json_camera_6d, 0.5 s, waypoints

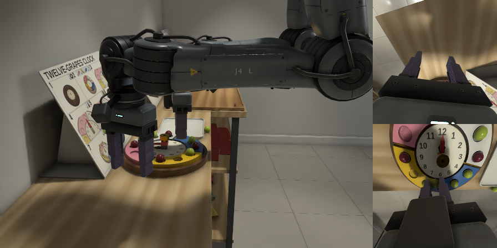R -15 23 892, 0 94 33, -11 -33 94, 21. L -106 80 623, 0 94 33, -88 -15 45, 59. Base. Camera 403, 0 -94 -33
{"right": {"position": [-0.015, 0.023, 0.892], "rotation": [-0.994, 0.037, -0.100, -0.107, -0.332, 0.937], "gripper": 0.021}, "left": {"position": [-0.106, 0.080, 0.623], "rotation": [-0.474, 0.289, -0.832, -0.881, -0.155, 0.448], "gripper": 0.059}, "base": [0.000, 0.000, 0.000]}

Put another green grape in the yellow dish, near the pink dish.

{"right": {"position": [-0.024, 0.060, 0.842], "rotation": [-0.994, 0.035, -0.101, -0.107, -0.327, 0.939], "gripper": 0.018}, "left": {"position": [-0.107, 0.080, 0.623], "rotation": [-0.474, 0.290, -0.831, -0.881, -0.155, 0.448], "gripper": 0.059}, "base": [0.000, 0.000, 0.000]}
